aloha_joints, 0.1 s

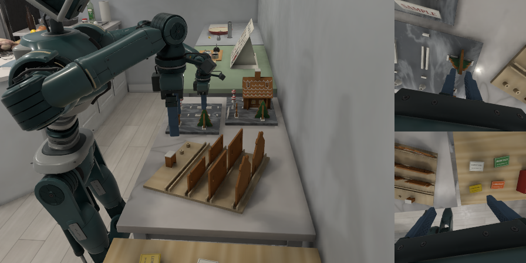R joints 122 69 -100 104 -74 107 -144, 401 -359 385, 0 0 -100, 0 -100 0, 110. L joints 93 56 -114 89 -88 69 25, 485 345 121, 0 0 -100, -11 -99 0, 20. Torso joints 480. Base. Camera 455 -1082 722, 0 89 -46, 100 -2 -4
[1.622, 0.984, -1.984, 1.554, -1.531, 1.200, 0.442, 0.19, 2.136, 1.211, -1.746, 1.818, -1.287, 1.865, -2.509, 1.00, 0.480, 0.000, 0.000, 0.000]

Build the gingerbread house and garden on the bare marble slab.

[1.666, 0.971, -1.961, 1.587, -1.516, 1.258, 0.575, 0.19, 2.136, 1.210, -1.746, 1.817, -1.287, 1.865, -2.510, 1.00, 0.480, 0.000, 0.000, 0.000]
